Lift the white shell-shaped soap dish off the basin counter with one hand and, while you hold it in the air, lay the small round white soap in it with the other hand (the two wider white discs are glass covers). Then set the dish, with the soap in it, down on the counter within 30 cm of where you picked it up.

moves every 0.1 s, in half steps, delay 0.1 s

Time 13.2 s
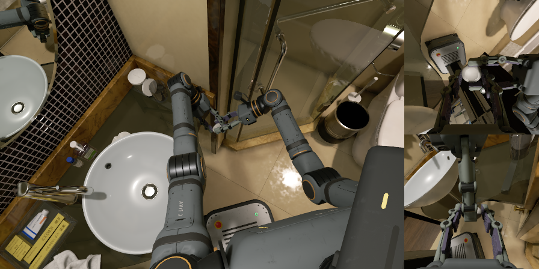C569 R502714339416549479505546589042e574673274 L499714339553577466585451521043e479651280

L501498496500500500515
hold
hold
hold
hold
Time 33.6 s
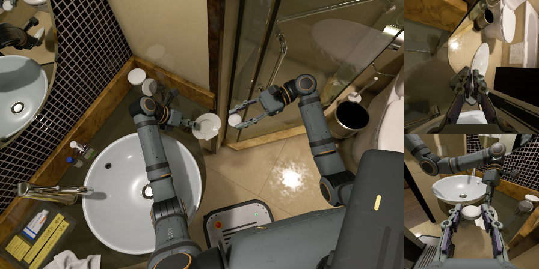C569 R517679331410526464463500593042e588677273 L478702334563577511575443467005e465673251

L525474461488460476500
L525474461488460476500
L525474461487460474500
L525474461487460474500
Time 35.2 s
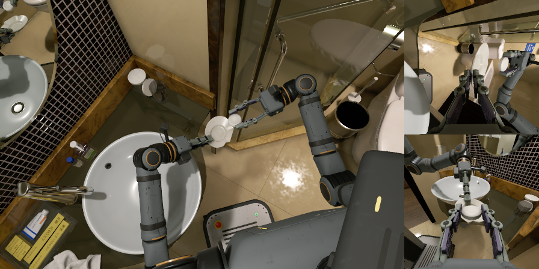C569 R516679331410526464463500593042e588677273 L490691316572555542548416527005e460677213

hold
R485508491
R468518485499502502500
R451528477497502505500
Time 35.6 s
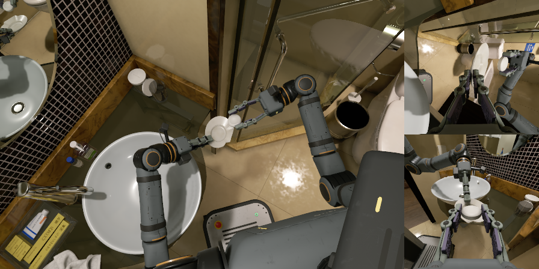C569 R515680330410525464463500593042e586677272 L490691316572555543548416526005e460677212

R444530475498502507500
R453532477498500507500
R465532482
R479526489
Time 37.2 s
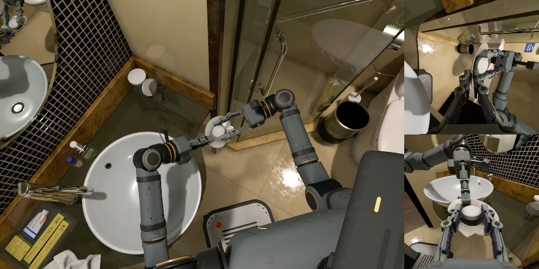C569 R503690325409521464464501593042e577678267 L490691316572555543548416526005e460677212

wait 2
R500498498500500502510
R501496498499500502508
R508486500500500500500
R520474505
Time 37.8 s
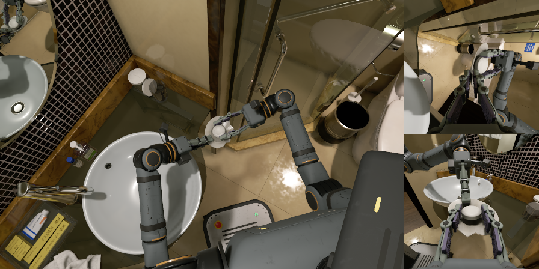C569 R503689325409521464464500593045e577678267 L490691316572555543548416526005e460677212

R536460512501500498500
R552452518503500497500
R565452523503500495500
R572456525503500495500
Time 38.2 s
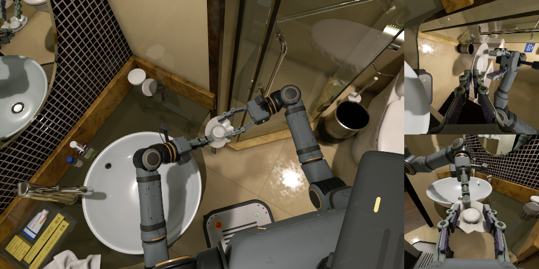C569 R509683328409523465464500593051e583678270 L490691316572555543548416526005e460677212

R568462524
R557466521501500498500
R536476512
hold
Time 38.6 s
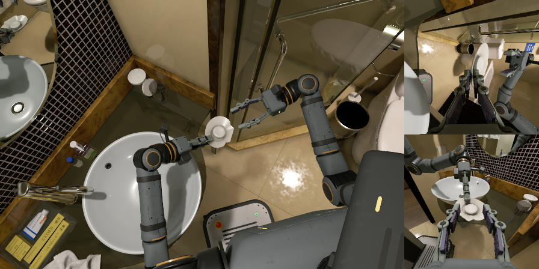C569 R520677332410525465464500593051e592676275 L490691316572555543548416526005e460677212

hold
hold
hold
hold
L484498496505494495500
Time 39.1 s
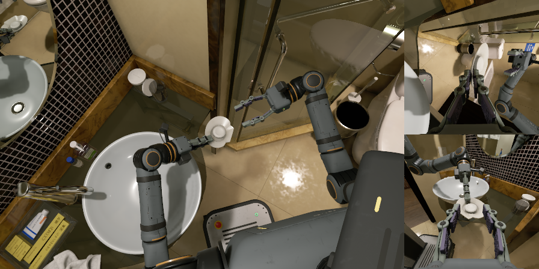C569 R521676332410525465464500593051e593676275 L490691316572555543548416526005e460677212

L464498495510488489500
L438498491513480485500
L421496489516472482500
L412496487514464482500
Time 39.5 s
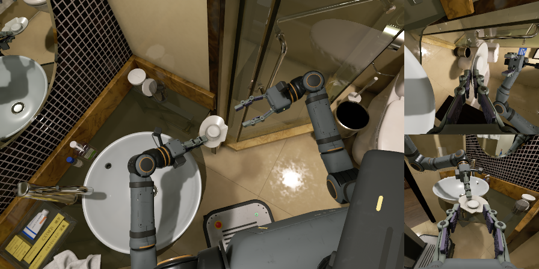C569 R521676332410525465464500593051e593676275 L482691315571547552540412525005e448670204

L410494487515458484500
L415492490511456487500
L422492493508454490500
L431496496506452492500
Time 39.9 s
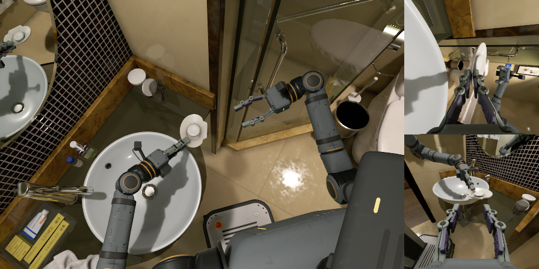C569 R521676332410525465464500593051e593676275 L469690313562537569527407526005e435656195

L437498497505450495500
L444500497503450497500
L450500496502452500500
L453502495500452500500
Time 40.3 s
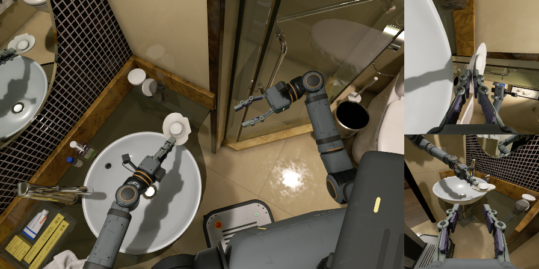C569 R521676332410525465464500593051e593676275 L458690313541534585516406530005e426642190

L457502492500452500500
L456498490502452500500
L458496488502452500500
L455496486500452500500
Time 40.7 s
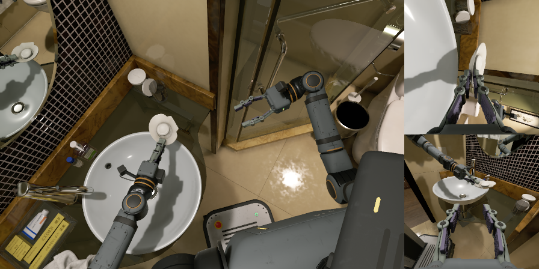C569 R521676332410525465464500593051e593676275 L450691312513534593506406534005e425638186

L455496484500452500500
L451496483499452502500
L449494484500452502500
L447494486500452502500
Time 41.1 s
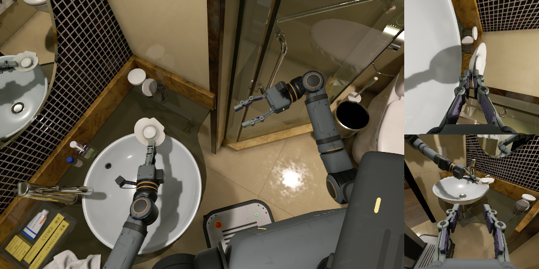C569 R521676332410525465464500593051e593676275 L441691309487535593497406535005e431643182

L446494489500452502500
L445494493500452500500
L444496499500452500500
L444496514502452500500
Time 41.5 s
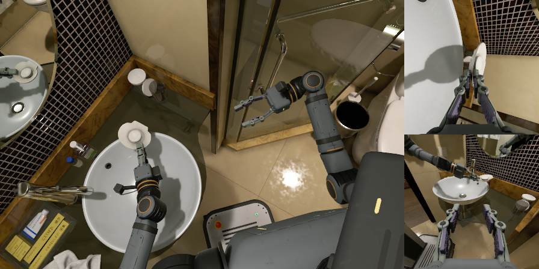C569 R521676332410526465464500593051e593676275 L432690308462536585487407533005e444655180

L444498532503452497500
L447498562503454495500
L452498590504458493500
L461498617506466490500
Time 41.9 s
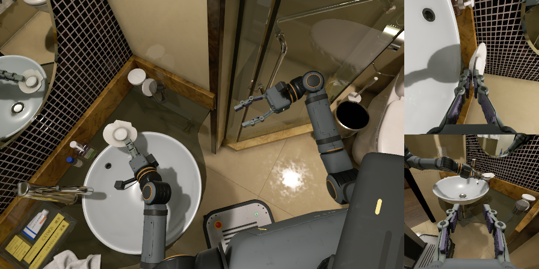C569 R521676332410526465464500593051e593676275 L422691316441536572477407528005e464673194

L470498629506474490500
L480498635505480488500
L486502635505484488500
L491512636505486486500
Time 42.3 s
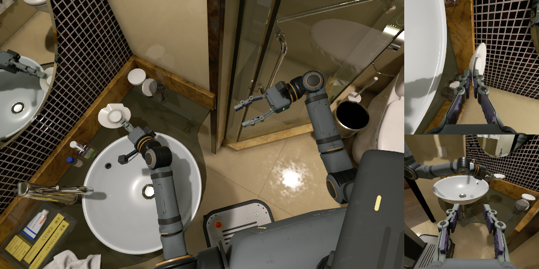C569 R521676333410526465464500593051e593676275 L417692335434538565468408522005e472680216

L496526633502484485500
L501546619500482482500
L506564599497480480500
L509574570495482481500
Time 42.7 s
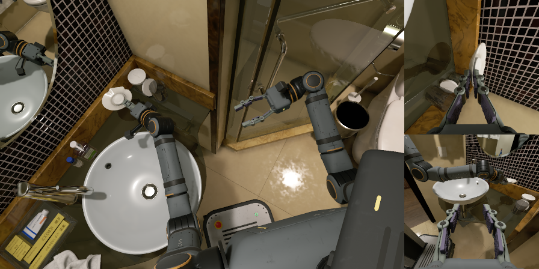C569 R521676333410526465464500593051e593676275 L416699359431546556456412517005e476676248

L511570543494484485500
L507548519
hold
hold
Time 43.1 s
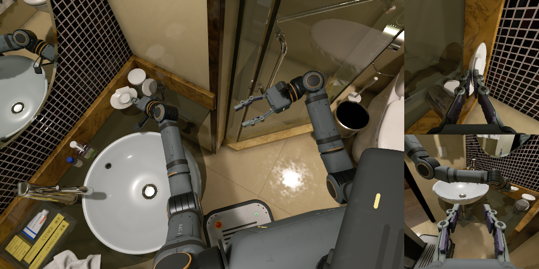C569 R521676333410525465464500593051e593676274 L417709365431552550449416516005e476672257

R501498498
L500496500500500500500
hold
hold
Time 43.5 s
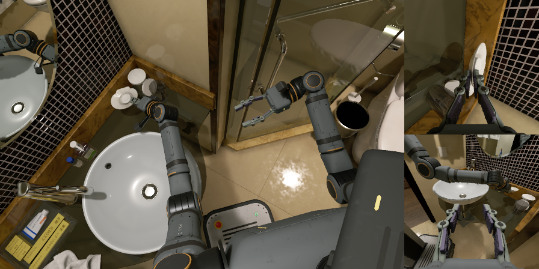C569 R521676333410525465464500593051e593676275 L417709365431552550449416516005e476671257

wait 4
L500498500
hold
hold
hold
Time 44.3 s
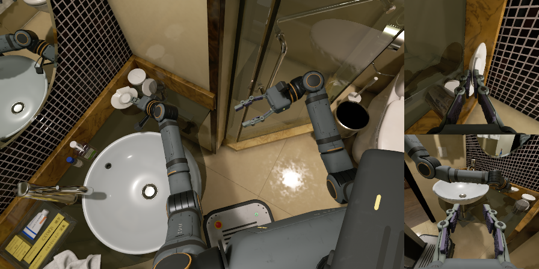C569 R521676333410525465464500593051e593676275 L417710365431552550448416517005e476671258

L509514496497498503500
L519534493493496504500
L531556490487494507500
L537566491485494508500
L535572491483494508500
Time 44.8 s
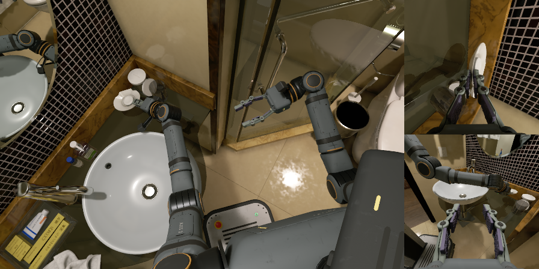C569 R521676332410525465464500593051e593676275 L420716365428553546450415519005e478670261

L529572491483494506500
L519560493486494503500
L511544495490496502500
L505528497
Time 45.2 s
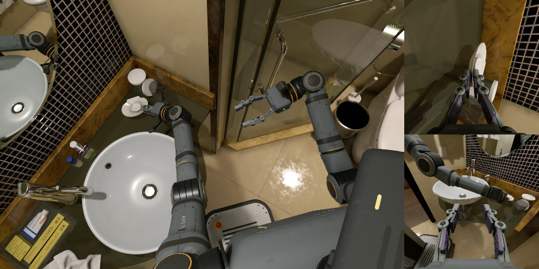C569 R521676333410525465464500593051e593676275 L424728364425554538452416525005e479664269

L501520496
L501516496
L499514496
hold
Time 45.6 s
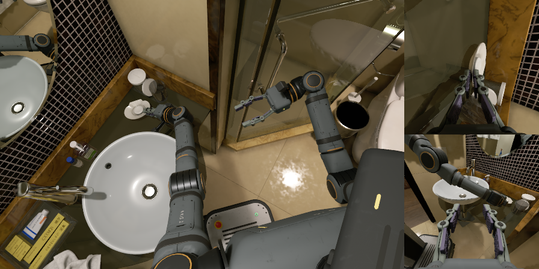C569 R521676332410525465464500593051e593676275 L425732364425554537453416526005e478661273

hold
hold
hold
L501498496500500498510
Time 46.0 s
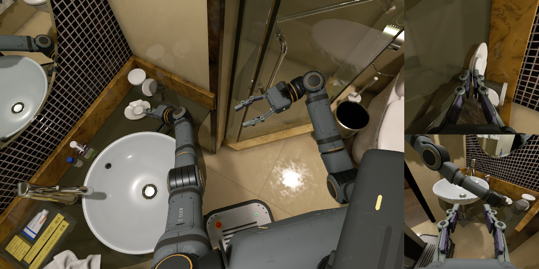C569 R521676333410525465464500593051e593676275 L425733364424554537453416526005e477659274

L501498496500500498509
hold
L499496496
L501496496
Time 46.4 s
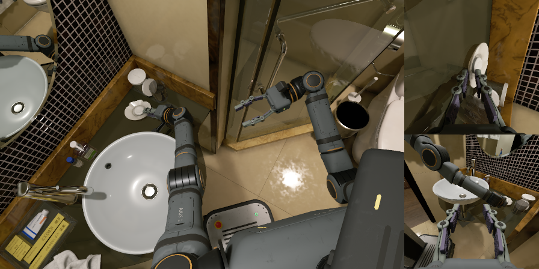C569 R521676333410525465464500593051e593676275 L424733364425554537452416526015e477660274

L508490492
L517482487
L525476484
L526474481
L522476488505500497500
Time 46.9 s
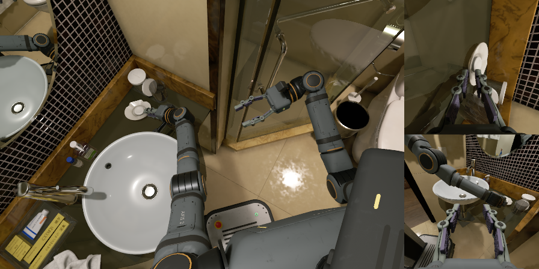C569 R521676333410525465464500593051e593676275 L427731362425555537452416526015e481665267

L514476497510500491500
L508472506517502484500
L505466511521504478503
L507456513525506477503
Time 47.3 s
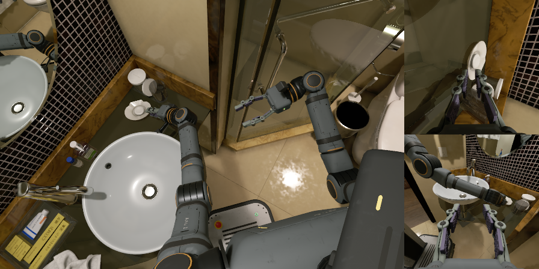C569 R521676333410525465464500593051e593676275 L430727362429557541447418522015e483669262

L509448512528508479511
L512438514530510480500
L513432511530512480512
L515426511533514482500
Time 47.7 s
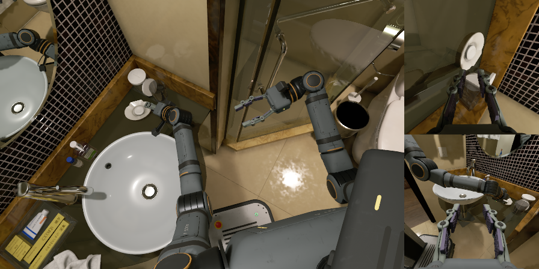C569 R521676332410525465464500593051e593676275 L431719365438558553438423512028e483673255

L514424507531514484513
L514428505528512489500
L511438503523510492500
L509460502516506496500
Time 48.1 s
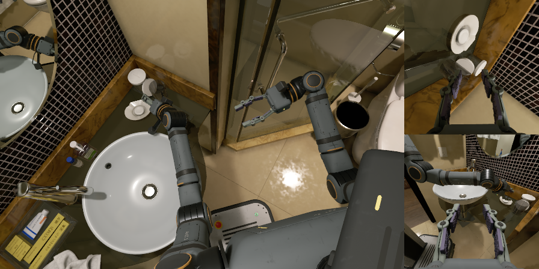C569 R521676332410525465464500593051e593676275 L434707366447553567432427504045e483676248

L504480499
L502492500
hold
L500498498500500500500
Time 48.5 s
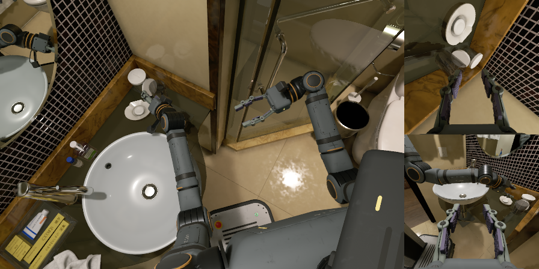C569 R521676333410525465464500593051e593676275 L435703367449550570431428501045e483676247

hold
hold
hold
hold
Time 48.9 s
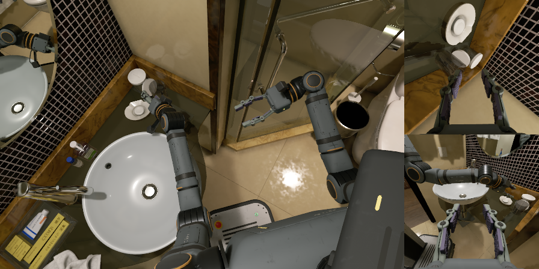C569 R521676333410525465464500593051e593676275 L435703367449550570431428501045e483676247

hold
hold
hold
hold
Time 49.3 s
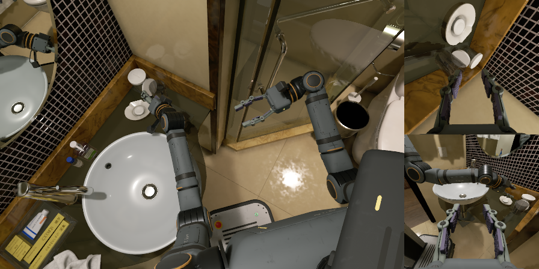C569 R521676333410525465464500593051e593676275 L434703367449550570431428501045e483676247

done
